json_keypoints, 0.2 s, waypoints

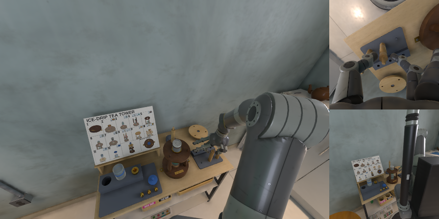R 537 -103 119, 0 5 -100, 8 100 5, 34, tips 0 -30 175, 30 125 157, 0 28 178, -30 125 157. Base. Camera 27 167 811, 81 9 -58, 12 -99 0
{"arm": {"points": [536.9, -109.5, 238.6, 535.1, -130.4, 117.4, 539.2, -76.6, 120.1], "thumb": [0.0, -29.6, 175.4], "index": [30.3, 124.7, 156.7], "middle": [0.0, 27.7, 177.8], "ring": [-30.3, 125.0, 156.5]}, "base": [0.0, 0.0, 0.000]}

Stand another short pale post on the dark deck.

{"arm": {"points": [536.7, -109.4, 238.6, 535.3, -128.4, 117.5, 539.0, -78.6, 120.0], "thumb": [0.0, -26.6, 175.4], "index": [30.3, 124.2, 157.1], "middle": [0.0, 24.7, 177.8], "ring": [-30.3, 125.7, 156.7]}, "base": [-0.1, 0.0, 0.001]}
